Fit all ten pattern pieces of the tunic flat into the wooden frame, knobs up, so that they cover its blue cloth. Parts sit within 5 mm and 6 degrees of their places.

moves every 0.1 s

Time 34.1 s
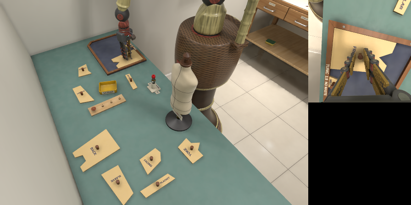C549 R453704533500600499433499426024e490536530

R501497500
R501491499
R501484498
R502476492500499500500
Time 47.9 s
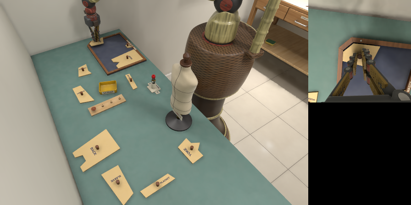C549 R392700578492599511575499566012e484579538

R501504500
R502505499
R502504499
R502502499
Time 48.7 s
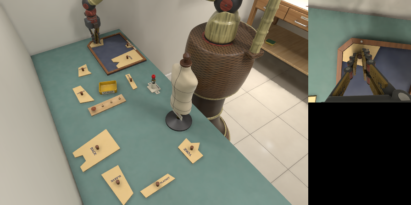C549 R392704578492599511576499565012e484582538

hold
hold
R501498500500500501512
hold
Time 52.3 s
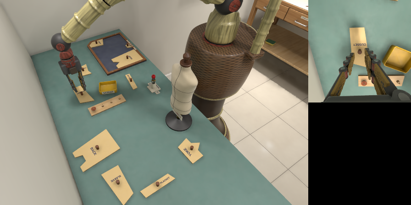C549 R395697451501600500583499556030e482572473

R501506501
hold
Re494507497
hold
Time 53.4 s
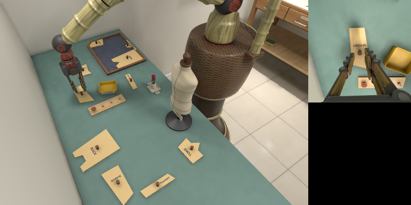C549 R395699451501600499583500556030e482572473

hold
R501498500
hold
R501502500
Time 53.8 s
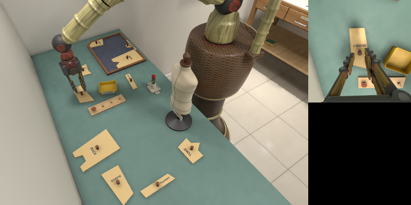C549 R395698451501600499583500556030e482572473

R502508500501500500500
R502514501
R502516500
R502512500500500500477
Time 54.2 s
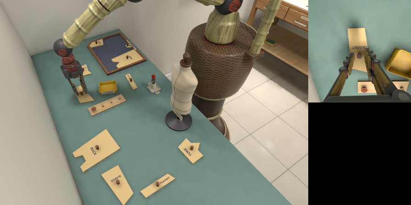C549 R395705451501600500583499556030e481577473

R501505500
hold
hold
R502498500
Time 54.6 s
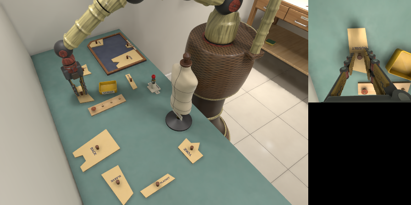C549 R395705451501600500583499556024e480578473

hold
hold
hold
hold
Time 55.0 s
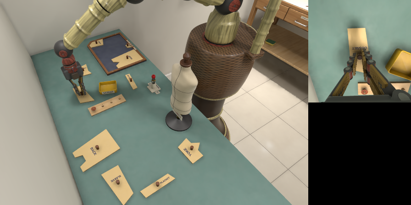C549 R395706451501600500583499556012e480578473

R502492500
R502485502
R503475509500501500500
R505471519500503500500
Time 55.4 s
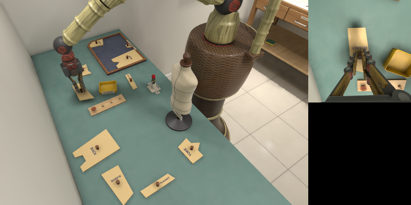C549 R395700453501600500584499555012e481574474

R507470535500506500500
R509475550500510499500
R510484564500514499500
R511492571500518499500
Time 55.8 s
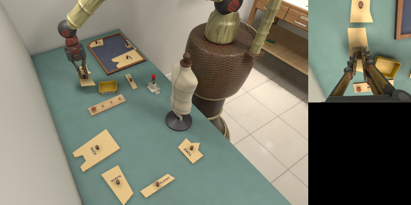C549 R398692470501600500590499544012e484562484

R512498573501522500500
R511498573501526500500
R512498573501529500500
R512497573501530500500
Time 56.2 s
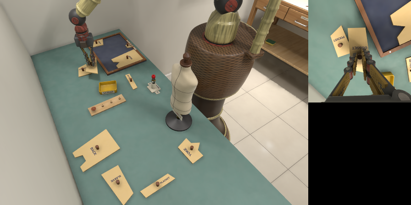C549 R403692503501600499600499506012e485557500

R512497573501530500500
R513498573501530500500
R513498573501530500500
R512497573502530500500
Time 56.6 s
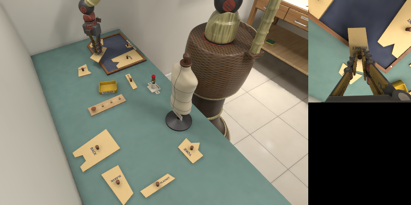C549 R407692533501600499594499465012e488556516

R512497573502530500500
R512498573501530500500
R512498572501528500500
R513498572501525500500
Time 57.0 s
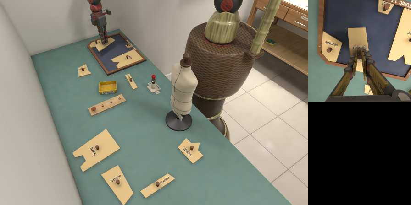C549 R411692558501600500575499434012e490558532

R512497571501520500500
R512498568501517500500
R510500557501512500500
R508503544501508501500
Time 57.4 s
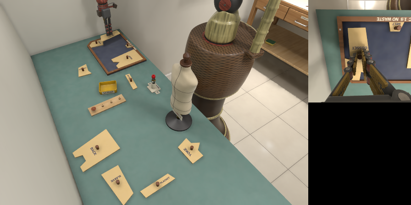C549 R415692585501600500557499418012e493564546

R505509526501504501500
R503515513
R502518503
R501514500501500500500
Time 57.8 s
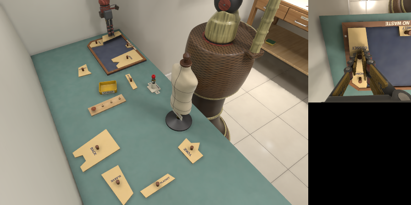C549 R416698593501600500554500416012e493570550

R502507499
hold
hold
hold
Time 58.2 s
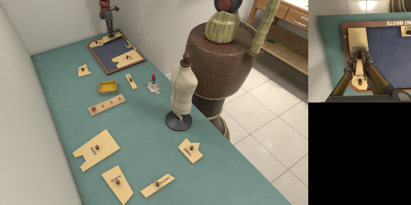C549 R416700593501600501554500416012e493571550

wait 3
R501498499
hold
R501498499
hold
hold
R502499500499500501500
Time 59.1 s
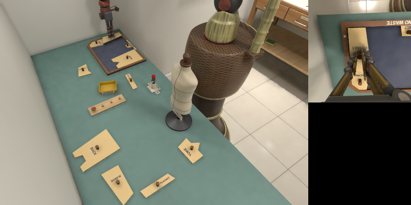C549 R416700593501600501554500416012e493572550

R502501500498499501500
R502503500
R501504499
R501504499
